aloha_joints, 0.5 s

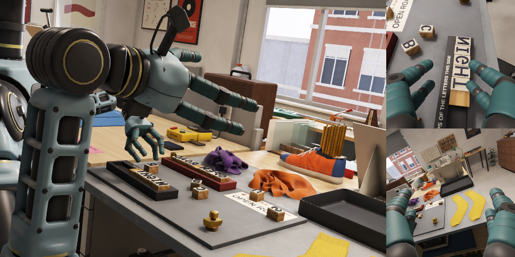R joints 21 35 48 143 -92 92 -65, 383 -293 398, 85 51 -12, 44 -82 -37, 112, tips 19 -66 131, 19 66 131, -19 66 131, -19 -66 131. L joints -25 54 44 103 104 -90 27, 394 424 107, 39 -61 -69, -84 -54 0, 51, tips 19 34 131, 19 -33 131, -19 -34 131, -19 33 131. Torso joints 684. Base. Camera 232 -885 458, 21 96 -19, 97 -19 13
[-0.436, 0.946, 0.772, 1.804, 1.807, -1.563, 0.475, 0.46, 0.019, 0.034, 0.131, 0.019, -0.033, 0.131, -0.019, -0.034, 0.131, -0.019, 0.033, 0.131, 0.364, 0.606, 0.843, 2.497, -1.606, 1.603, -1.136, 1.00, 0.019, -0.066, 0.131, 0.019, 0.066, 0.131, -0.019, 0.066, 0.131, -0.019, -0.066, 0.131, 0.684, 0.000, 0.000, 0.000]

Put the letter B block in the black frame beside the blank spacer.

[-0.256, 1.083, 0.450, 1.842, 1.601, -1.147, 0.941, 0.46, 0.019, 0.035, 0.131, 0.019, -0.034, 0.131, -0.019, -0.033, 0.131, -0.019, 0.033, 0.131, 0.364, 0.606, 0.844, 2.497, -1.605, 1.603, -1.136, 1.00, 0.019, -0.066, 0.131, 0.019, 0.066, 0.131, -0.019, 0.066, 0.131, -0.019, -0.066, 0.131, 0.684, 0.000, 0.000, 0.000]
